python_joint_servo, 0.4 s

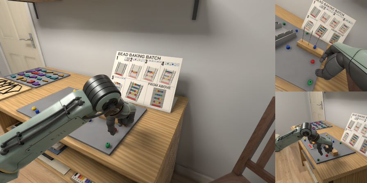R joints 44 2 113 27 -86 -25, 486 -223 831, 4 17 -98, 99 -17 1, 18, tips 20 30 149, 21 82 150, 8 52 90, -13 48 80. Torso joints 636. Base. Camera 90 -430 1208, 85 27 -45, 30 -95 1
arm.servo_j([0.763, 0.030, 1.967, 0.478, -1.501, -0.444])
arm.gripper.move(0.018)
arm.move_thumb(0.020, 0.030, 0.149)
arm.move_index(0.021, 0.082, 0.150)
arm.move_middle(0.008, 0.052, 0.090)
arm.move_ring(-0.013, 0.048, 0.080)
torso.move(0.636)
base.move(0.000, 0.000, 0.000)

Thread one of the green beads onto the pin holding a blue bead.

arm.servo_j([0.844, -0.087, 2.044, 0.511, -1.509, -0.531])
arm.move_index(0.020, 0.081, 0.150)
arm.move_middle(0.008, 0.052, 0.089)
arm.move_ring(-0.013, 0.049, 0.079)
